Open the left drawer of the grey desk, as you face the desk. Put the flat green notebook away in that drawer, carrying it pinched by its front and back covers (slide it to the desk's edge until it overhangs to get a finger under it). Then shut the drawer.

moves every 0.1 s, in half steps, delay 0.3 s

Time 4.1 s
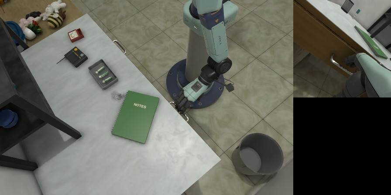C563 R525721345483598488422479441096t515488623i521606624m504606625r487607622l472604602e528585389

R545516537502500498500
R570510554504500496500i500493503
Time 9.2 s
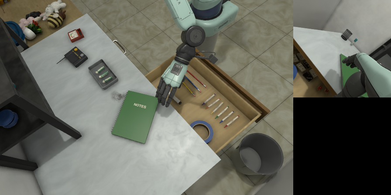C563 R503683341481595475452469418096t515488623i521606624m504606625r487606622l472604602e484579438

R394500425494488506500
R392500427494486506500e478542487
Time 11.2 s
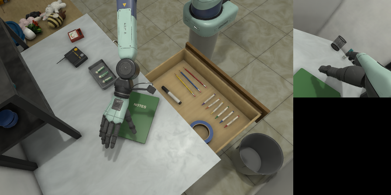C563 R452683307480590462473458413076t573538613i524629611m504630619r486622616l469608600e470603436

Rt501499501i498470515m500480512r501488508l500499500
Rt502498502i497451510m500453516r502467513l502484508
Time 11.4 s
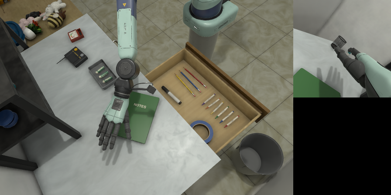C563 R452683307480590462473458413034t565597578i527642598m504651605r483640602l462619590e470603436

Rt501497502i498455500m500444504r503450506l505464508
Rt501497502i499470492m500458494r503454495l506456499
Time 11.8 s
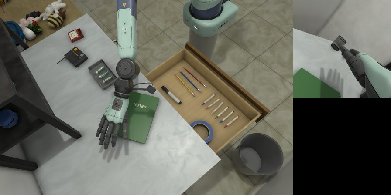C563 R452683307480590462473458413014t560601577i525621611m504638614r484633608l461618592e470603436

Rr500497498l501496497
R500502500
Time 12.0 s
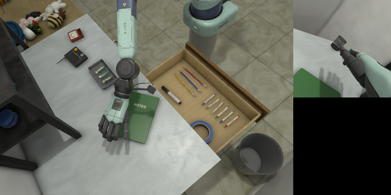C563 R452683307480590462473458413000t561599579i524589609m504597617r486596614l465590600e470603436

R500514500l500498498
R500530500
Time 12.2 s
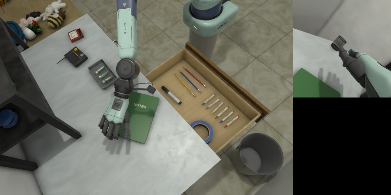C563 R452683307480590462473458413000t562597579i523581605m505586612r487581608l468572594e470603436

R500552500e474566507
R500570500e468592511
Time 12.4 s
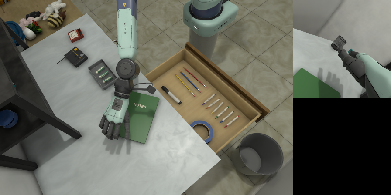C563 R452683307480590462474458413000t564596580i523581605m505584611r487579606l468569592e470603436

R498580500e466608515
R500576500e474602513
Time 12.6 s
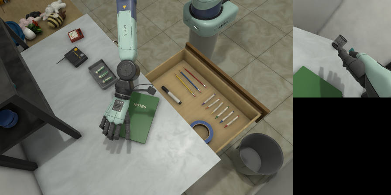C563 R452685307480590462474458413000t564596580i523581605m505584611r487579606l468569591e469605436

R500560500e482582509
R498544500e488564508
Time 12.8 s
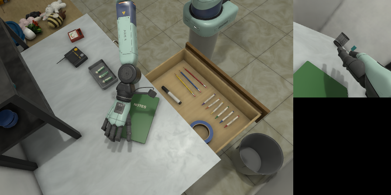C563 R452693307480590462473458413000t564596580i523581605m505584611r487579606l468568591e466613437

R500530500e492548508
R500520500e494536508
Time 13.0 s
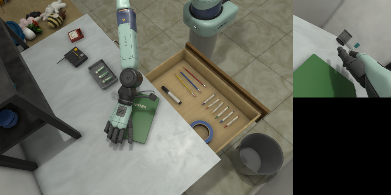C563 R452698307480590462474458413000t564596580i523581605m505584611r487579606l468568591e464622438

Re496520504
hold
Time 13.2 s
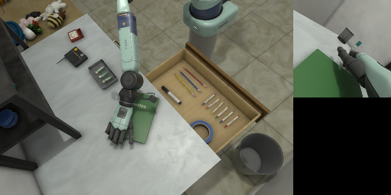C563 R452703307480590462473458413000t564596580i523581605m505584611r487579606l468568591e463628439

hold
R502504508
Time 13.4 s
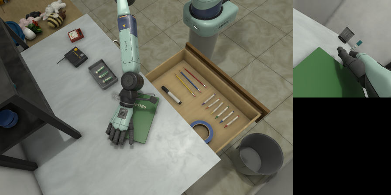C563 R452705307480590462474457413000t564596580i523581605m504585610r487579606l468568591e462632439

R505502516502502500500m501499501
R505502536502510500500
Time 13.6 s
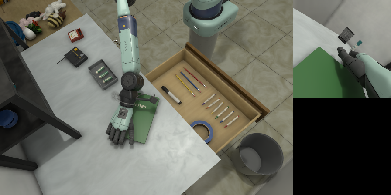C563 R452705307480590461474457414000t564596580i523581605m504585610r487579606l468568591e462633440

R508500554502518500500
R508500572500528498500
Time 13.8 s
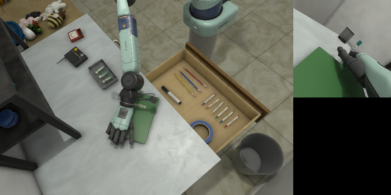C563 R452705307480590461474457414000t564596580i523581605m504585611r487579606l468568591e462633440

R511500578500536500500m500497500r500498499
R513502580500540500500
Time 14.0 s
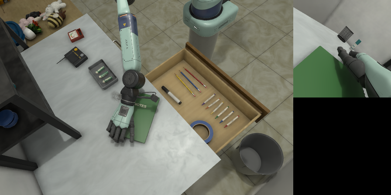C563 R452705311479590463471457414000t564596580i523581605m505586611r487580606l468568591e461633442

R517502578502540500500
R520502575502540500500m499498500
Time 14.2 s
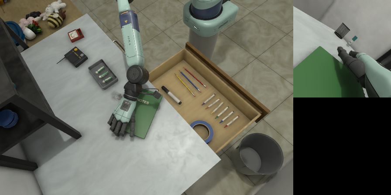C563 R453704317476590464463457417000t564595580i523581605m505585611r487580606l468568591e460635447

R522502573502540500500r500498500
R526502569500538500500
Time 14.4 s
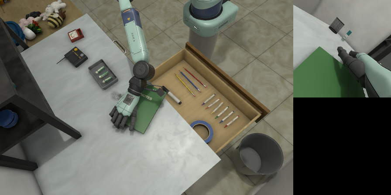C563 R454704324471590468453457423000t564595580i523581605m505584611r487579606l468568591e459638452

R526500563502536500500
R524498547502528500500m500499500
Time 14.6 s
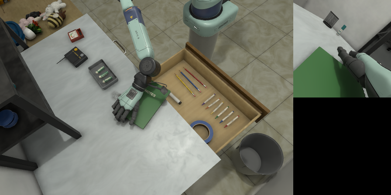C563 R456704331468590472444457429000t564595580i523581605m505584611r487579606l468568591e459639454

R517492531502520500500e501480484
R504474514e501452484
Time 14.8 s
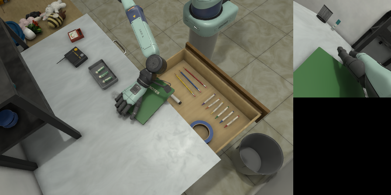C563 R458704338464590475436457436000t564595580i523581605m504583611r487579606l468568591e459640455

R500450504500506500500m500501500r501499499e502436492
R504422506e502434504
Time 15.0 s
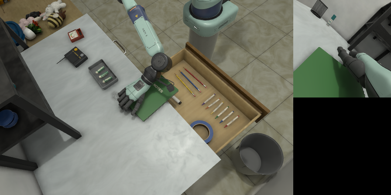C563 R460704342463590479431458442000t564595580i523581605m504583611r487578606l468568591e459641455

R516406511r500501500e504438514
R523414515e505444518
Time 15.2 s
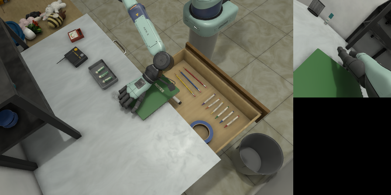C563 R460702343462590480429458444000t564595580i523581605m504583611r487577606l468568591e459638454

R518434513e504458514
R510464510
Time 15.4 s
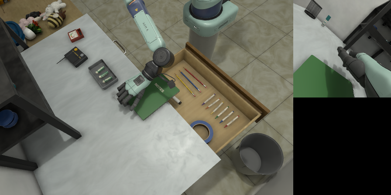C563 R461694344462590480428458445000t564595580i523581605m504583611r487577605l468568591e459632454

hold
hold
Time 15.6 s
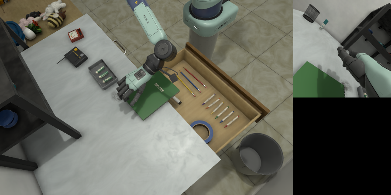C563 R463688345462590480428458445000t564595580i523581605m504584611r487578605l468568591e460626455

hold
Ri500500501
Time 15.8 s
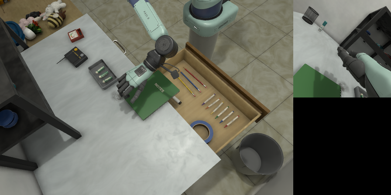C563 R464683346462590480428458445000t564595580i523581605m504584611r487578606l468568591e460624456

Rt507491506i499502506m500502501
Rt512465523i499510516m500504505r500504505l501502503
Rt496434539i498519518m500514511r500513512l502510511
Rt459414537i499521510m500516511r501521514l503527513
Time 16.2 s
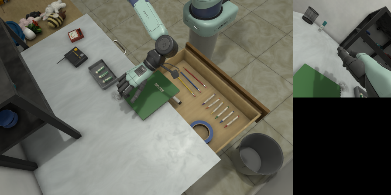C563 R464683346462590480428458445000t564595580i523581605m504584611r487578606l468568591e460623457

Rt443428521i499509504m500515508r501519509l502531506
Rt460460505m500508503r501514504l502523499
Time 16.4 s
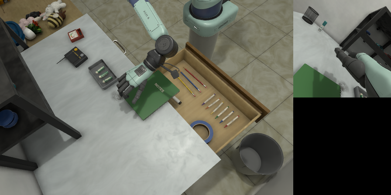C563 R464683346462590480428458445000t572584588i523585613m504586613r487579607l468569592e460623457

Rt483480497i499501500m500504501r500507501l501508498
Rt491492497
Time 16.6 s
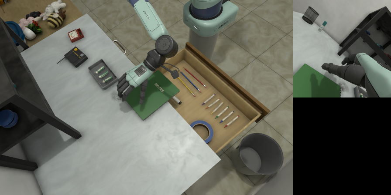C563 R464683346462590480428458445034t571547612i522598624m504594620r487588615l469576600e460623457

Rl501500500
Ri500501500
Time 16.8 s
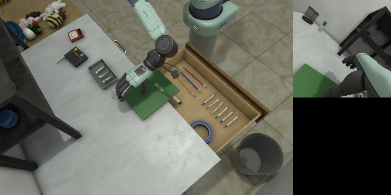C563 R464683346462590480428458445094t524496625i521604625m504605625r488604621l471603603e460623457

hold
hold
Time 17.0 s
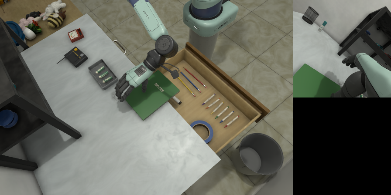C563 R464683346462590480428458445096t520489624i521605624m504606625r488607622l471604602e460623457

hold
hold
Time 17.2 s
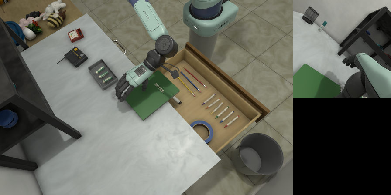C563 R464683346462590480428458445096t516488623i521606624m504606625r488607622l472604602e460623457

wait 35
R508500504506496504500
R516500511512490508500t500511502i500494501m500494500r500494500l500496502
R535500523525482515500t500519502i500488501m500488500r500488500l500491505
R551500534537474521500m500488500r500488500
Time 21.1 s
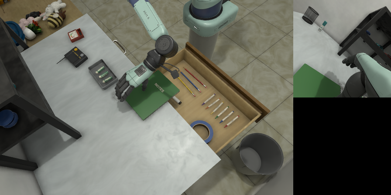C563 R464683346462590480428458444096t515488623i521605625m504606625r488607622l472604602e460623457

R570498546547466528500t500513500i500493499m500488500r500489500e519430479
R578500556555460534500t500512500i500493499m500488500r500488500l501491503e525422475
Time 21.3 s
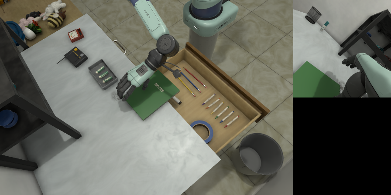C563 R466683347460590483432458440092t515494624i521599626m504602625r488603622l472602603e460622456

R582502559559456536500t500513500i500490500m500488500r500488500l501489502e531420467
R584502559559456536500t500512500i500490500m500488500r500488500l500489502e537420457
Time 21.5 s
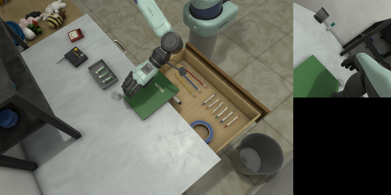C563 R469683350456589488438460433075t515504625i521593626m504595625r488596622l472597606e462617455

R584502559559458536500t500509500i500489500m500488500r500488500l500487500e540424451
R584502561559458536500t500501500i500489500m500493500r500493500l500488500e544432443
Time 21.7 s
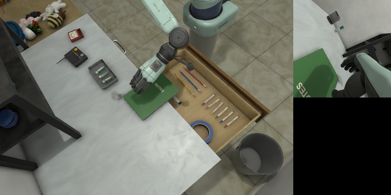C563 R478683356446584499454469417059t515513625i521587626m504586625r488586622l472591608e464610453

R584504561561458536500t500502500i501495500m500495500r500495500l500496500e548438436
R582504563561456536500t500499500m500499500r500497500l500497500e552446430
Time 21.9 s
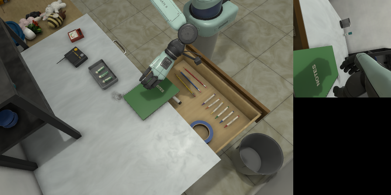C563 R483683360438579504466478409048t515518625i521582626m504580625r488581622l473585609e467603450

R576508558559456536500t500509498i500496499m500497499e554456426
R566510552557456536500t499500500i500498500m499500500e552466424
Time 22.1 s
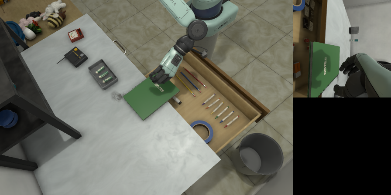C563 R490683366429570509480493402038t515522625i520575626m504574625r488574622l472576609e471596444

R547518536557456536500t500509498i500493499m500497499e548478428
R531522525557454536500t500498500i499500500m500501500e542486437
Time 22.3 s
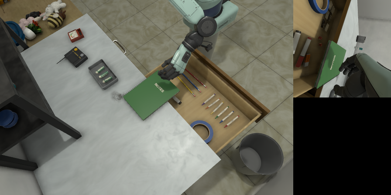C563 R498683372420559511494511401036t515522625i521574626m504572625r488572622l472575609e475591438

R514530514555452536500i500501500m500499500e536492445
R504532508553450536500t500495501i500502500m500500501e532496451
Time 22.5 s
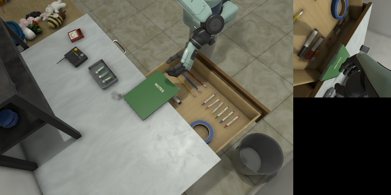C563 R505683378411544508508533406031t515525624i521571625m504571625r488571622l472573609e480588432

R498534504553450536500e531498457
R496534502553450536500e529500461
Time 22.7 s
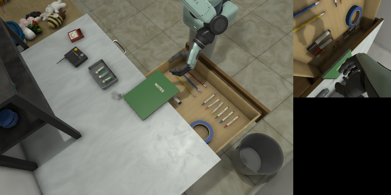C563 R507685379406533502516551415028t515527623i521569625m504571625r488571622l472573609e484586425

R494534502553450534500e529500463
R494534502553450534500e529500465
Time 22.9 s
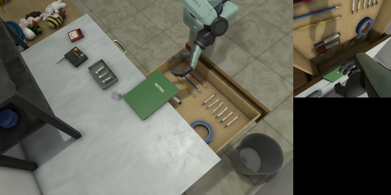C563 R507687380403525494521562425031t515524624i521570625m504570625r488571622l472573609e487586420

R492532504555450536500e529500465
R494532504553450536500
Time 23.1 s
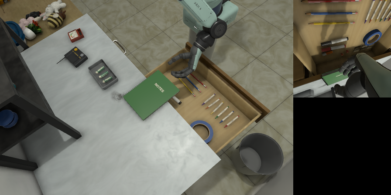C563 R507690379403514478524580444032t515523624i521570625m504570626r488571622l472573609e490586416

R492528504549454532500
R494524502543460527500
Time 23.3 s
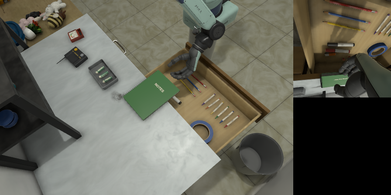C563 R507693379407508465522590463032t515523624i521570625m504570626r488571622l472573609e492586413

R494516500533470521500
R496512500520480513500
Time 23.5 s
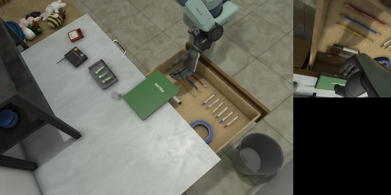C563 R506695379411505455517596477032t515523624i521570625m504570626r488571622l472573609e495586410

R498506500510490506500
R500502502504498502500
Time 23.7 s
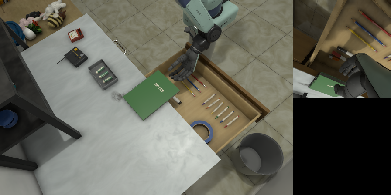C563 R506698379419505442508600496032t515523624i521570625m504570626r488571622l472573609e498586407

hold
R500500500
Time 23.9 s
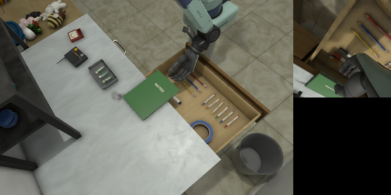C563 R506699378422505437505600502032t515523624i521570625m504570626r488571622l472573609e499586406

hold
Rt500503500i500497500m500497500r500497500l500497500
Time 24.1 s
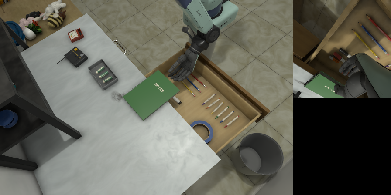C563 R506699379422505437504600503032t515523624i521570625m504570626r488571622l472573609e499586406

R494500494t501509498m500497499
R484500487t500503500m500498500
R471500477t500509498i500496499m500497499
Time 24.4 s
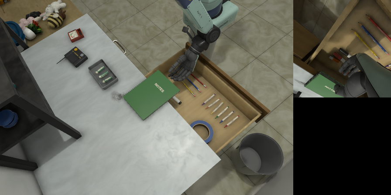C563 R506699378422505437504600503032t515523624i521570625m504570626r488571622l472573609e500586406

R461498469t499497501i500501500m500501500
R455498463i500501501m500501500e485486529
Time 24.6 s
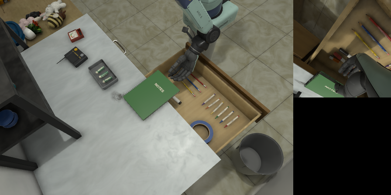C563 R505699378422505437504600503025t516528623i521568625m504568625r488569622l472571609e499586406

R455498463m500501501
R461500469
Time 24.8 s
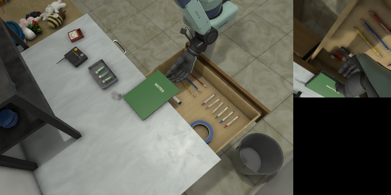C563 R503699377422505438504600503023t515529623i521567625m504567625r488568622l472570609e499585407

R473500477
R486500488
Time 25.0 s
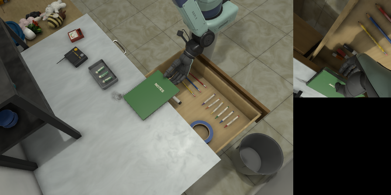C563 R498699372422505438504600503026t515527624i521568625m504568625r488568622l472570609e498583409

hold
hold
